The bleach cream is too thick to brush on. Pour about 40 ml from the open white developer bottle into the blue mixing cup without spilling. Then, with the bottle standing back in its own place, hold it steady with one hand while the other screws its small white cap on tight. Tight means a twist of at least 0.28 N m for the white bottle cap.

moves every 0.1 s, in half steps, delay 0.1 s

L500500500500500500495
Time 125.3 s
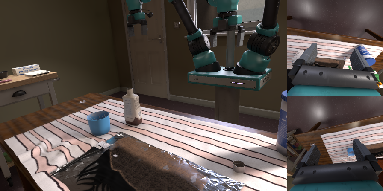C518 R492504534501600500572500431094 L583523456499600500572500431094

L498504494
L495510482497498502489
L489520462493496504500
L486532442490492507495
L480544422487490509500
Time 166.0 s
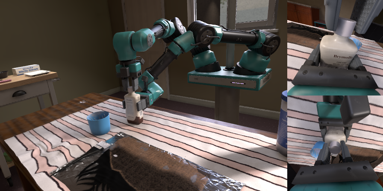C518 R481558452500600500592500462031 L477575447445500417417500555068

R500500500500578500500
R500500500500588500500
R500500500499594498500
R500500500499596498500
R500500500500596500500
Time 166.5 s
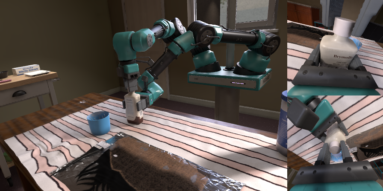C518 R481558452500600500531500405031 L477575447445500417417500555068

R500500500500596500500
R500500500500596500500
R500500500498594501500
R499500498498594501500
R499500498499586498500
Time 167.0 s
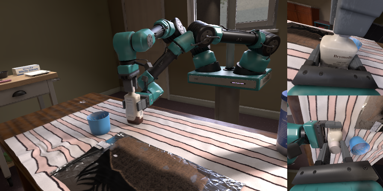C518 R481558452500600501446501416031 L477575447445500417417500555068

R499500498500568500500
R500500500498548501500
R500500500498536501500
R500500500498528501500
R499500498500524500500
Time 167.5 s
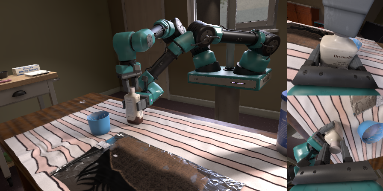C518 R481558452500600500416501446031 L477575447445500417417500555068

R499500498500520500500
R499500498498514501500
R499500498498510501500
R500500500500510500500
hold
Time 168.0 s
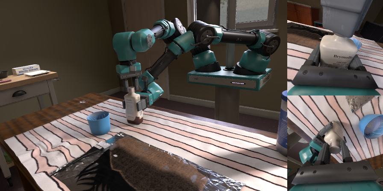C518 R481558452501600501409501459031 L477575447445500417417500555068

hold
hold
R499500498498506501500
R499500498498510501500
R500500500500510500500
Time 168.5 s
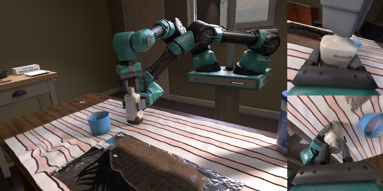C518 R481558452500600500408500461031 L477575447444500417417500556068

hold
hold
hold
hold
hold
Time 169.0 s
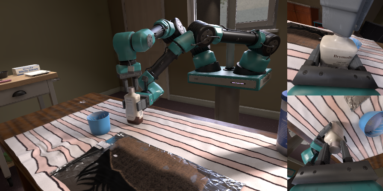C518 R481558452500600500407500464031 L477575447444500417417500556068

L500500500500500500500
hold
hold
hold
R499500498500502500523 L500500500500498500510
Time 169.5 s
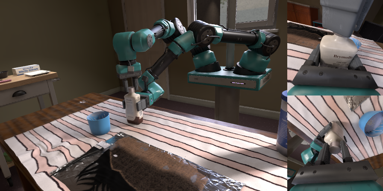C518 R481558452500600500407500464031 L477575447443500418418500557068

hold
R500500500
R500500500500500500500
hold
L500500500500500500494
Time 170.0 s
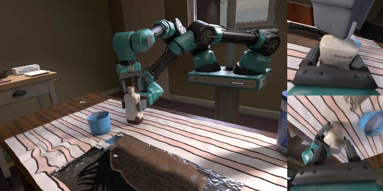C518 R481558452500600500407500464054 L477575447444500417417500556078

hold
hold
L500500500500500500522
hold
hold
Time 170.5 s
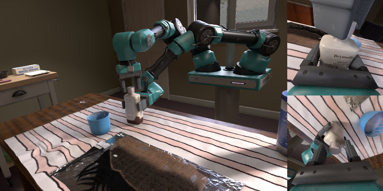C518 R481558452500600500407500464054 L477575447444500417417500556085

hold
hold
hold
R500498500
R501492502498500501500
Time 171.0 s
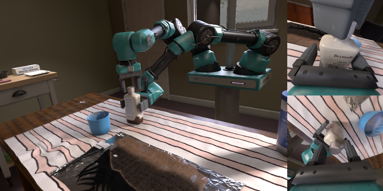C518 R481558452500600500407500464054 L477575447444500417417500556094

R499482503497500502500 L501500502
R499468506495500503500 L508498509500498500500
R497460514493500504500 L517498522
R495454529492500506500 L528496542
R491454544492500506500 L535496553
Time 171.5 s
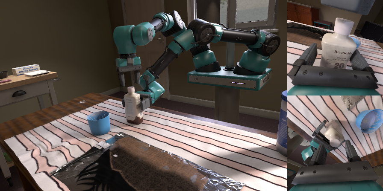C518 R481550455497600495407495465054 L481574452444500417417500556094

R489456553493500504500 L539492558
R489462553493500504500 L535494553
R492470542 L528496542
R495482525498500501500 L517496525
R499494510 L507500510
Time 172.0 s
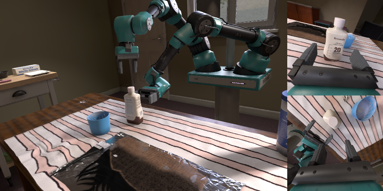C518 R478541466494599490407491465054 L489573465444500417417500556094

L502500503
hold
hold
hold
hold
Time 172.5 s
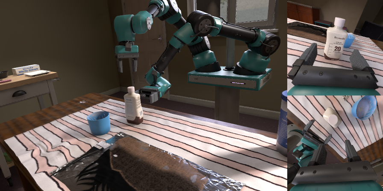C518 R478541467494599490407491465054 L489573465445500417417500555094

hold
hold
hold
hold
hold
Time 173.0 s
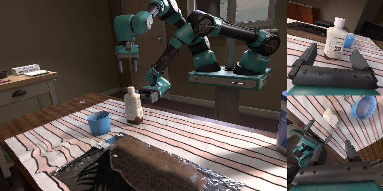C518 R478541467494599490407491465054 L489573465445500417417500555094

hold
hold
hold
hold
hold
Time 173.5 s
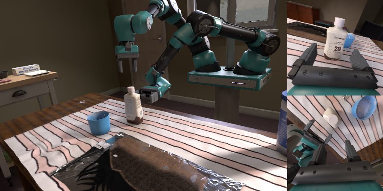C518 R478541467494599490407491465054 L489573465445500417417500555094

done
